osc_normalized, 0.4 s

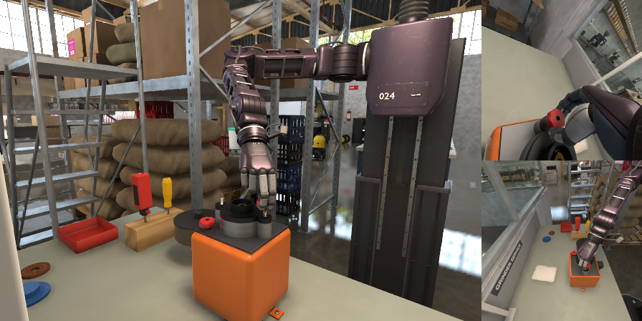R 488 -171 237, 0 0 -100, 71 71 0, 25, tips 14 20 104, 20 59 106, 6 56 105, -9 36 47, -18 35 43. Base. Camera 900 92 409, -78 -60 -18, -61 79 0

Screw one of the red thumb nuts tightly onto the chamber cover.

[0.001, 0.012, -0.007, 0.000, 0.000, 0.000, 0.74, -0.005, -0.030, 0.012, 0.004, 0.015, 0.006, 0.001, 0.014, 0.006, 0.000, 0.000, 0.000, 0.000, 0.000, 0.000, 0.000, 0.000, 0.000]
